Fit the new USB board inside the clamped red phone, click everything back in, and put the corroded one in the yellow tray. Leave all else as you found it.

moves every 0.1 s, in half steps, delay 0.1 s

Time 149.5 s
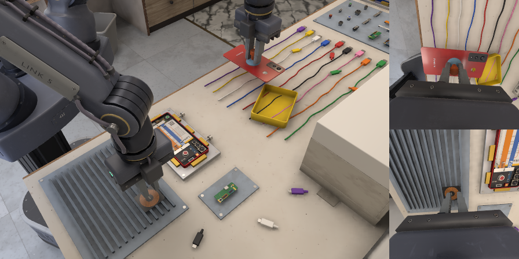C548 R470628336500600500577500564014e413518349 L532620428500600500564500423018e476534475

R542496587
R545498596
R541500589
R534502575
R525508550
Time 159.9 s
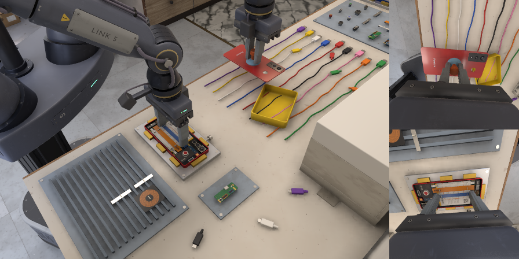C548 R480632375500600500436500577074e422524354 L533620428500600500564500423018e476534475

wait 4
R497502500500500500494
hold
hold
R497496500
R497490500
R497486500
R497484500
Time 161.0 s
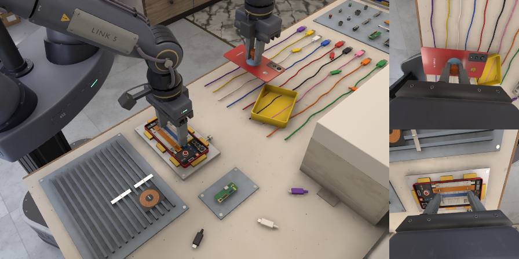C548 R480631375500600500436500577066e422524354 L533620428500600500564500423018e476534475

R496482499500504500500
R496480496500508500500
R490486488500518500500
R482492478500530500500
R470496464500548500500
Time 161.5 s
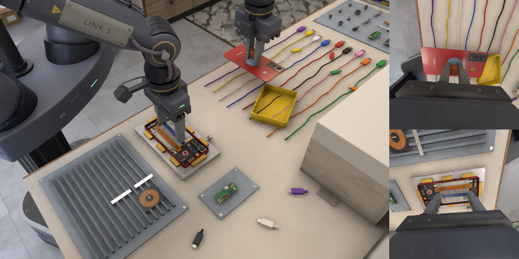C548 R478628373500600500444500583066e418521354 L533620428500600500564500423018e476534475

R461498454500566500500
R451500441500582500500
R446500434500594500500
R445498430500598500500
R445498430500598500500
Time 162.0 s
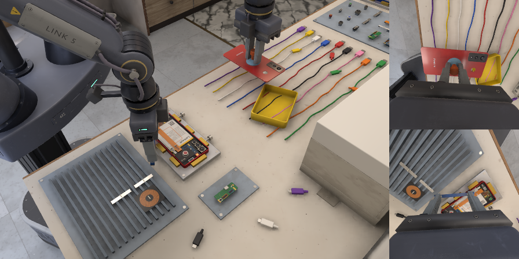C548 R467628359500600500512500599066e408514352 L533620428500600500564500423018e476534475

R451498438500588500500
R457500449500574500500
R466500460499556501500
R476504473499540501500
R487514485500524500500
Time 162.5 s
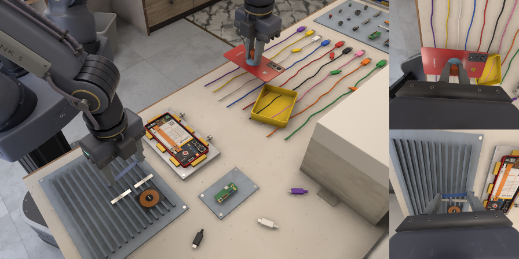C548 R456628345500600500572500569066e403511352 L533620428500600500564500423018e476534475

R493524493500510500500
R497522497
R499516499499500499510
R499508501500500497509
hold
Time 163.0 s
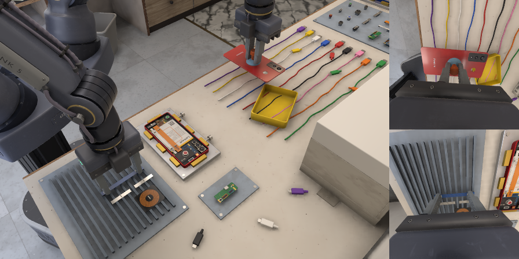C548 R455633343500600500577500563066e405513352 L533620428500600500564500423018e476534475

R499500501500500500500
hold
R499498499
hold
hold
hold
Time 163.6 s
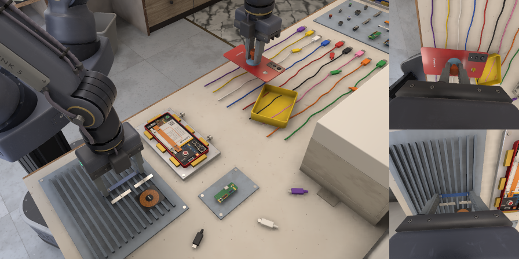C548 R454633344500600500578500563075e405513351 L533620428500600500564500423018e476534475

R499492501
R499484501
R500478503500498500500
R502476504500492500500
R508482512500482500500
R514492521500470500500
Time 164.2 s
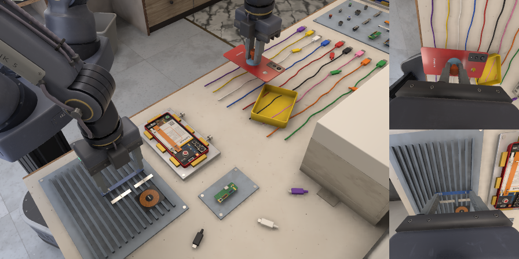C548 R455628344500600500575500566075e403511352 L533620428500600500564500423018e476534475

R523498532500452500500
R529498543500434500500
R539498555500416500500
R545500563500406500500
R547500565500402500500
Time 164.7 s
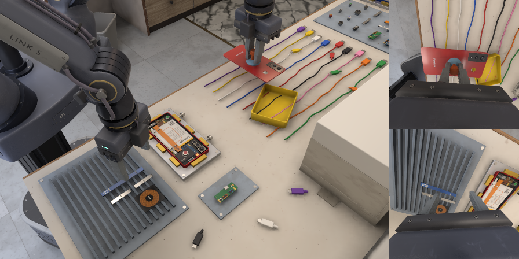C548 R464628355500600500525500597075e409515352 L533620428500600500564500423018e476534475

R545498563500404500500
R542498558501410499500
R535500548501426499500
R526500537500444500500
R515502525500462500500
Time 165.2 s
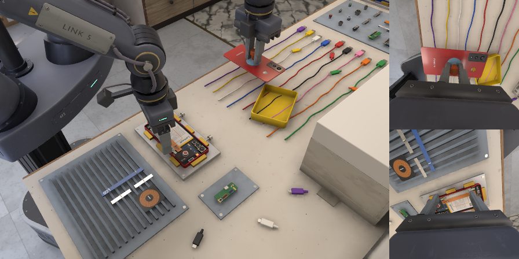C548 R474628369500600500454500589075e416519352 L533620428500600500564500423018e476534475

R508508515501478499500
R503514506500488500500
R501514501
R499512501
R497510500
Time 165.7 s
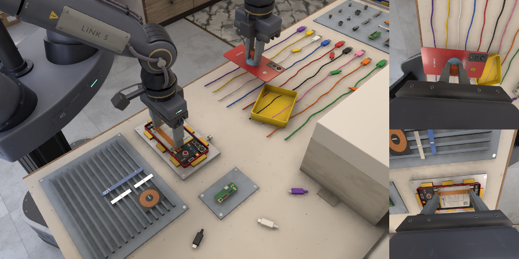C548 R477631373499600500436500577075e420523353 L533620428500600500564500423018e476534475

R497506500501500499487
R499504499
hold
hold
R497502500
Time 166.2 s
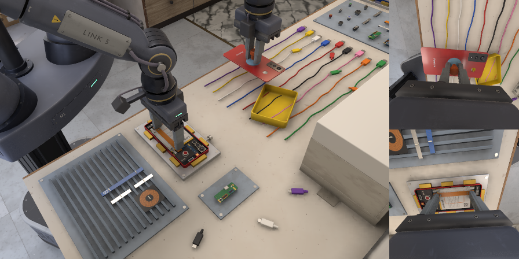C548 R477632373500600500436500577067e420523353 L533620428500600500564500423018e476534475

hold
hold
R497502500500500500494
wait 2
R497496500
R497490500
R497486500
R497484500
R497482500500504500500
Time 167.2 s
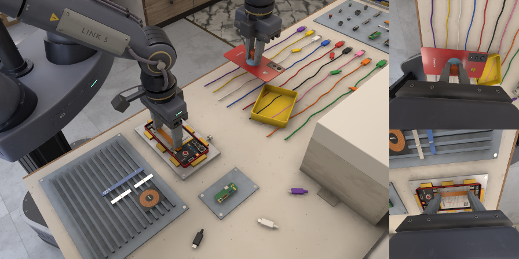C548 R477631373500600500436500577066e419522353 L533620428500600500564500423018e476534475

R494480497500508500500
R488486489500518500500
R479494481500530500500
R471498473500548500500
R460498463500566500500
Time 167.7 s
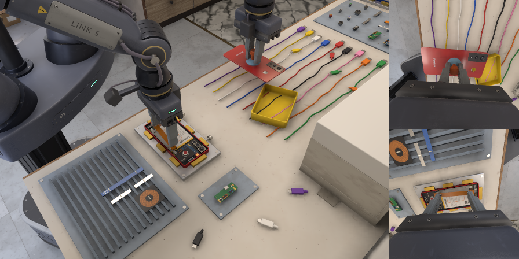C548 R475628371500600500447500585066e416520352 L533620428500600500564500423018e476534475

R450498454500580500500
R444498449500592500500
R442498444500600500500
R444498446499598501500
R447500451499588501500
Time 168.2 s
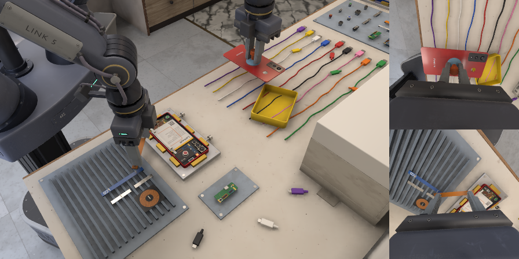C548 R460627357500600500530500595066e405512353 L533620428500600500564500423018e476534475

R456500459500574500500
R466500469500556500500
R476504478500538500500
R485514489500522500500e504504493
R491524495500512500500
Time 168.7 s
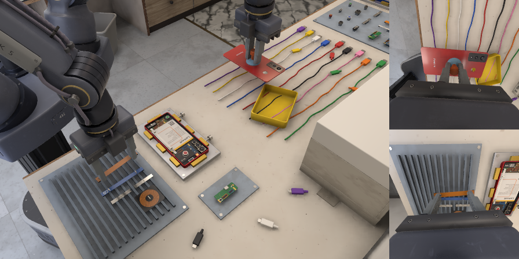C548 R452628349500600500574500567066e400510354 L533620428500600500564500423018e476534475

R496524499
R497516500500500500510
R497506500500500500509
hold
R500500500
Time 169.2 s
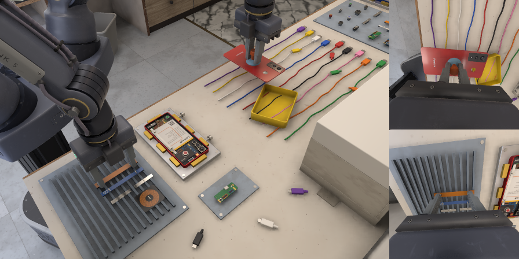C548 R451633348500600500578500563075e403512353 L533620428500600500564500423018e476534475

hold
hold
hold
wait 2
R497490500
R499482501
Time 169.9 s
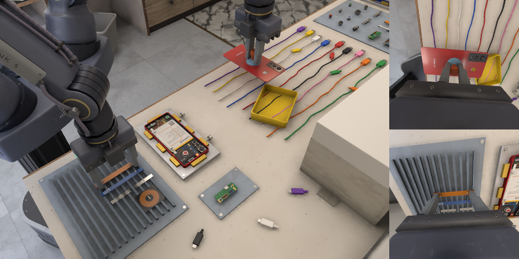C548 R451633348500600500578500563075e403511353 L533620428500600500564500423018e476534475

R499478501500496500500
R502478504500492500500
R507484510500482500500
R515492516500470500500
R525496526500452500500
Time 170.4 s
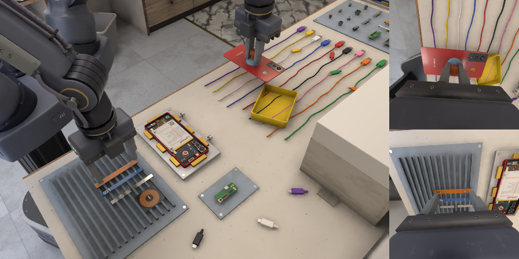C548 R452628349500600500573500568075e401510353 L533620428500600500564500423018e476534475

R534498534500434500500
R543500542501418499500
R546500548501406499500
R550498552499400499500
R550498552499402499500
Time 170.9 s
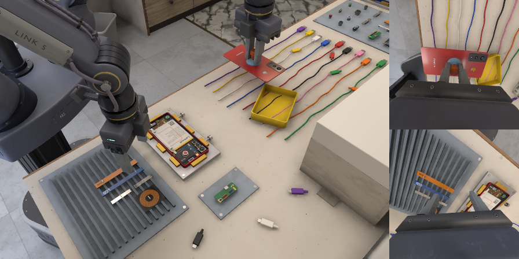C548 R462628358500600501517499598075e407514352 L533620428500600500564500423018e476534475

R543498545500414500500
R536500538500424500500
R528500529501444499500
R519502520501460499500
R509508511500476500500
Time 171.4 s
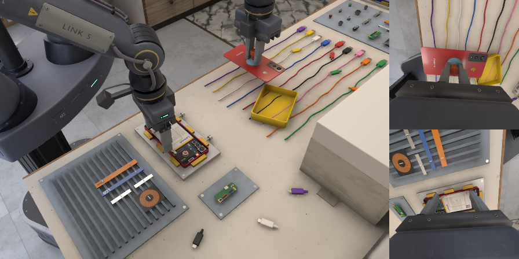C548 R474628370500600500443500582075e416520351 L533620428500600500564500423018e476534475

R503514506500490500500
R500514503
R500514500
R499510499
R499506499500500500487
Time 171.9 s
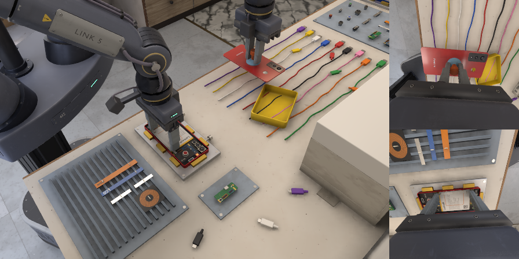C548 R475631371500600500437500577075e418522351 L533620428500600500564500423018e476534475

R497504500
hold
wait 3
R497502500500500500494
hold
hold
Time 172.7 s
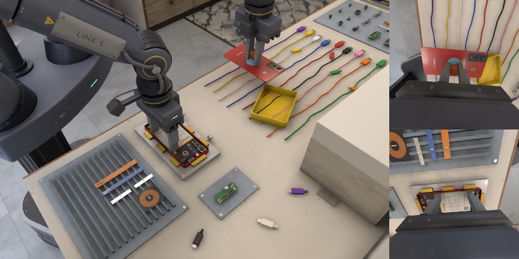C548 R475632371500600500437500577066e419522351 L533620428500600500564500423018e476534475

R497496500
R497490500
R497486500
R497482500
R497482500500502500500
R494480497500506500500
R487486493500518500500
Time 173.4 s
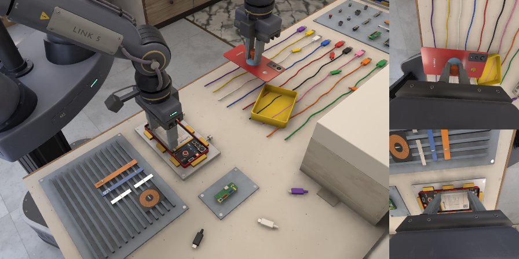C548 R475629371500600500438500578066e416520351 L533620428500600500564500423018e476534475

R480492487500530500500
R468496479500548500500
R456498474500566500500
R446500467500582500500
R439500463500594500500
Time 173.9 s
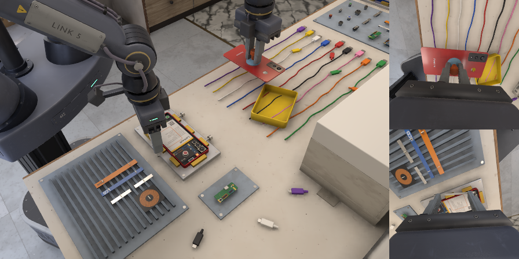C548 R468627367500600500469500595066e411516352 L533620428500600500564500423018e476534475

R437498462500598500500
R439498463500596500500
R443498464500588500500
R452500469500576500500
R464502477499556501500
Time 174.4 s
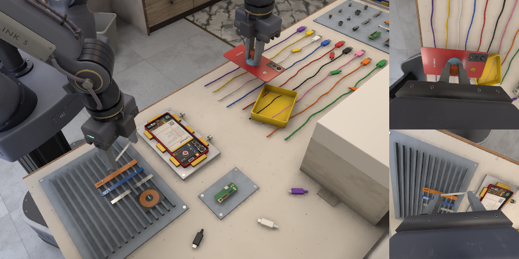C548 R452627357500600500552499585066e400510354 L533620428500600500564500423018e476534475

R474504484499540501500
R484514491500522500500
R491524498500510500500
R496522499
R499516499500500500510
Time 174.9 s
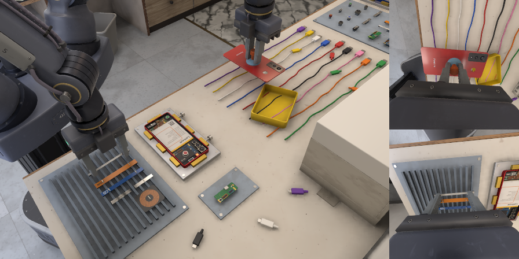C548 R446631353500600500577500563066e401509355 L533620428500600500564500423018e476534475

R499508499500500500509
R499502501
hold
hold
hold
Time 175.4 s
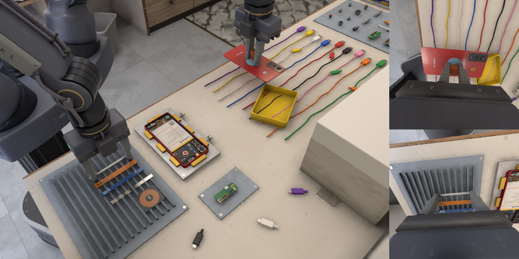C548 R446633353500600500577500563075e402510355 L533620428500600500564500423018e476534475

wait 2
R497492500
R499484501501500499460
R503478506501500499460
R511476515500500500460
R527482538
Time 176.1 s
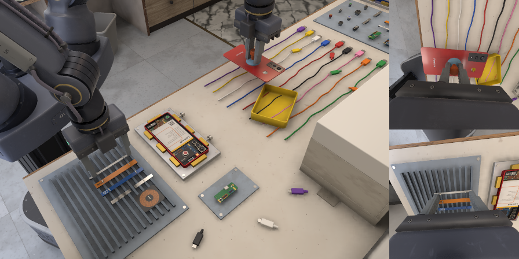C548 R448629355500600500577500563059e399508356 L533620428500600500564500423018e476534475

R542492563500500500460
R556498581500500500465
R559500587
R557500585
R550500573
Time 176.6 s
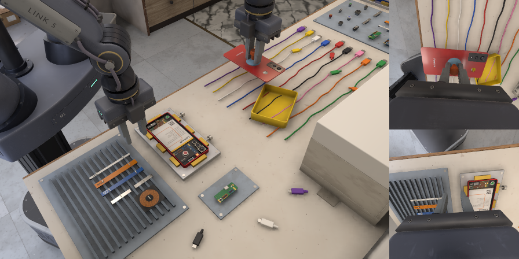C548 R461628373500600500577500563024e408510364 L533620428500600500564500423018e476534475

R533506550
R517514526
R506516508
R501512501
R499508499
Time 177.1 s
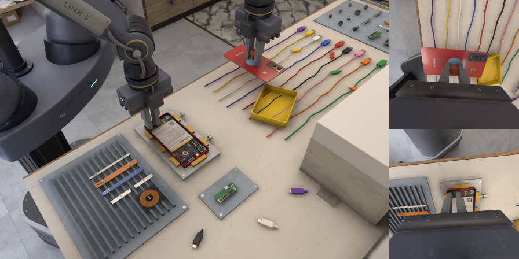C548 R467631382500600500577500563010e415514371 L533620428500600500564500423018e476534475

R497506500499500499490
R497506500
hold
hold
hold
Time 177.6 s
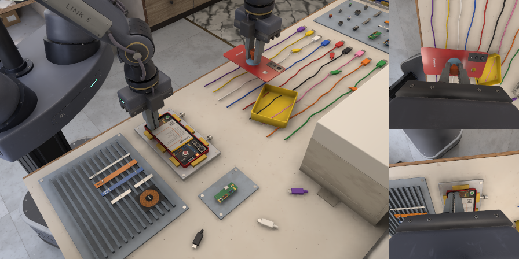C548 R467632382500600500577500563000e416515371 L533620428500600500564500423018e476534475

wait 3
R499496499
R499490499
R499486499
R496484499
R493482493
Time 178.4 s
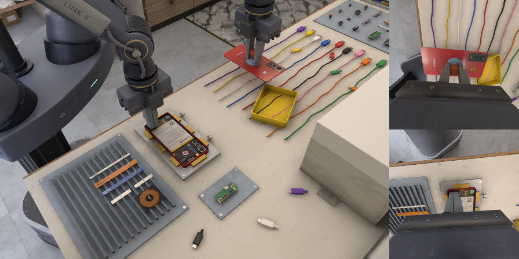C548 R467630382500600500577500563000e415514371 L533620428500600500564500423018e476534475

R484480485
R465486465
R444494446
R435500438
R438504440
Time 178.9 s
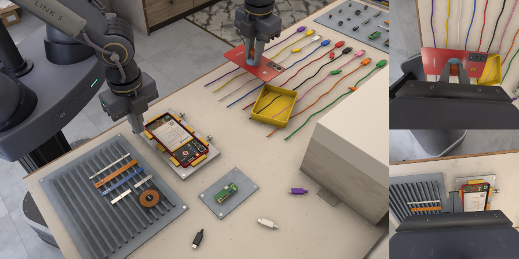C548 R457628371500600500577500563000e406509365 L533620428500600500564500423018e476534475

R456514457
R476522476
R490522491
R496516499500500500510
R497508500
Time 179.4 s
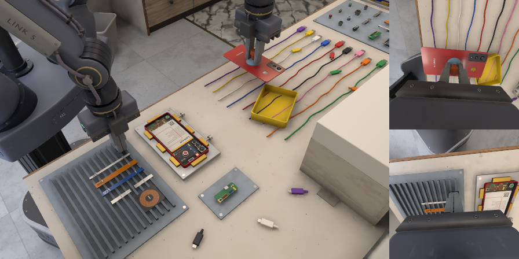C548 R450632365500600500577500563000e405510361 L533620428500600500564500423018e476534475

hold
hold
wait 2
R499492501
R499484501500500500504
R506478508
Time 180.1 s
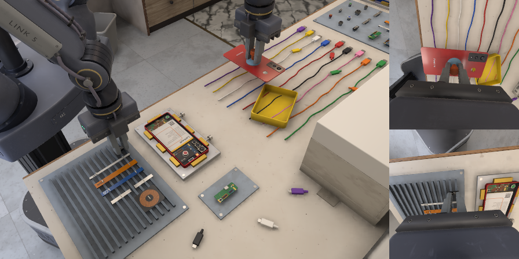C548 R450632365500600500577500563010e405510361 L533620428500600500564500423018e476534475

R518478519
R540484542
R561492564e544518526
R571498573e554526533
R570502572e554528539
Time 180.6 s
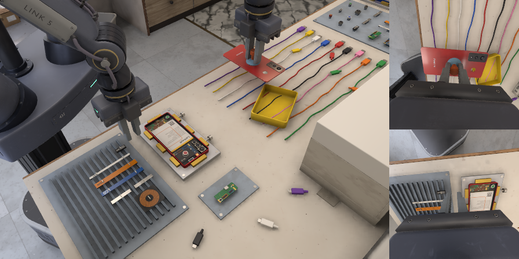C548 R459628373500600500577500563014e408510365 L533620428500600500564500423018e476534475

R548510552e542524531
R527516530e531518520
R509516511e519512509
R501510501e510508501
R499508499e507506498
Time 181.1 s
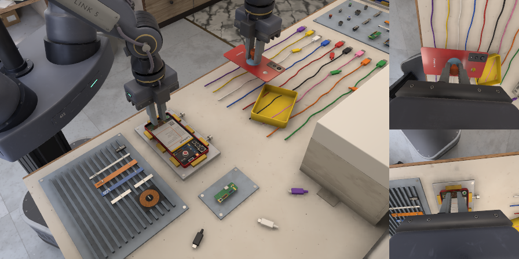C548 R471631385500600500577500563014e418516372 L533620428500600500564500423018e476534475

R499508499e506504500
R497506500e506504500
R497504500500500500486e506504500
Re503502500
R499502499
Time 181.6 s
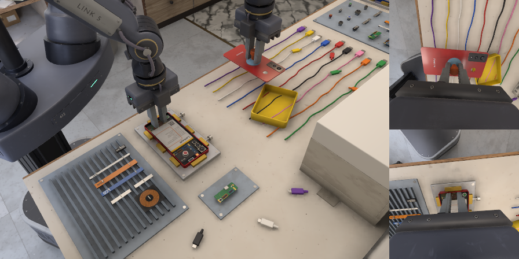C548 R471633385500600500577500563014e419517372 L533620428500600500564500423018e476534475

hold
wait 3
R499496499
R499490499
R499484499
R500482500
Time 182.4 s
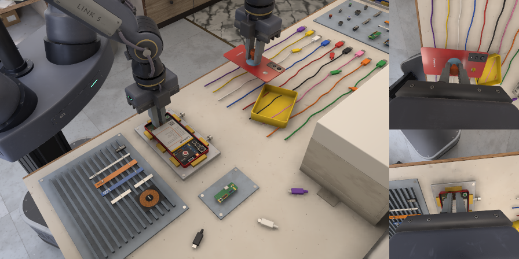C548 R471632385500600500577500563008e418516372 L533620428500600500564500423018e476534475

R504482504
R513478509
R535482521
R561490534
R581498545
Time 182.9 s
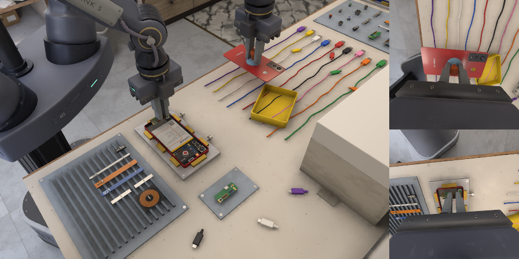C548 R477627388500600500577500563008e421518375 L533620428500600500564500423018e476534475

R590500550
R584502547
R570504540
R546514526
R523526513
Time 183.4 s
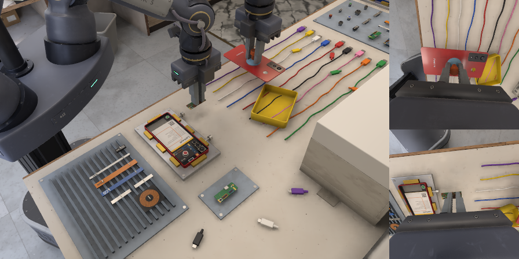C548 R497628399499600499577501563008e432529382 L533620428500600500564500423018e476534475

R507530501501500499500
R501526499
R499520499
R497512500500500500510
R496506499500500500506
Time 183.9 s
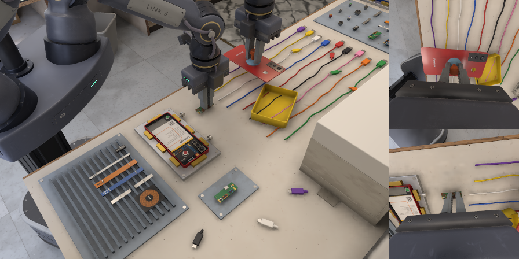C548 R500635401500600500577500563008e436534384 L533620428500600500564500423018e476534475

hold
hold
hold
R499500499
hold
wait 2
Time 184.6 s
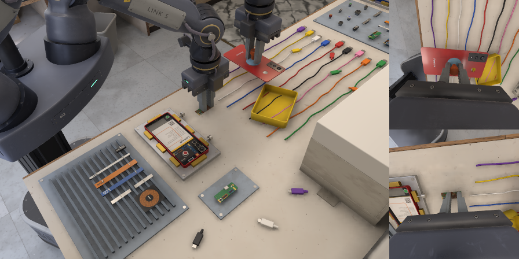C548 R500636401500600500577500563014e436535384 L533620428500600500564500423018e476534475

hold
hold
R496498499
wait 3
R499490499
R498480496
R500464489
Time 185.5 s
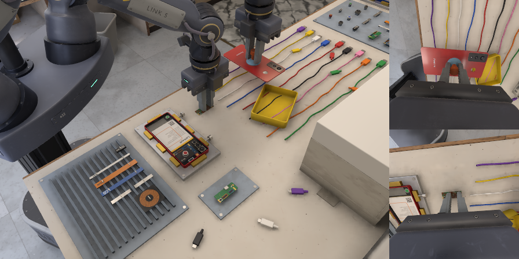C548 R500634400500600500577500563014e436534383 L533620428500600500564500423018e476534475

R502454474
R507464442
R510482412
R514496393
R516498385
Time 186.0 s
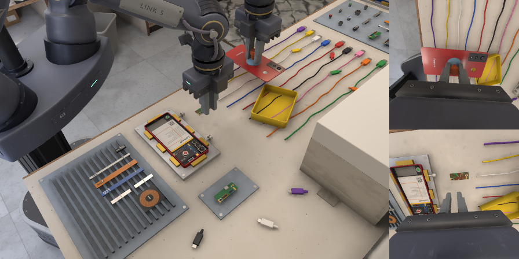C548 R502628386500600500577500563014e434531377 L533620428500600500564500423018e476534475

R515498386
R516498387
R516500385
R515500386
R514498390
